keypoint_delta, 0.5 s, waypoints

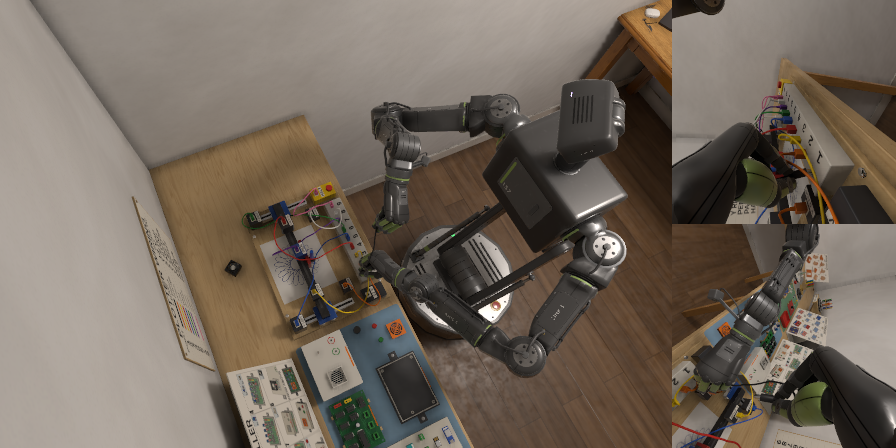R 145 1115 453, -53 81 -26, 43 -1 -90, 0, tips 14 39 126, 17 51 125, 6 44 68, -10 41 61, -21 40 55. L 122 1345 406, -67 74 -8, 29 16 -94, 0, tips 14 -38 125, 17 -50 125, 6 -44 68, -10 -41 60, -22 -40 54. Base. Camera 1424, 3 92 38, 100 -3 0

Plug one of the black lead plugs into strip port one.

R500500500500500500500500500t501508498i501493498m500500500r500500499l500500500 L499499500t501492498i501506498m500500499r500500501l500500500 B500500500
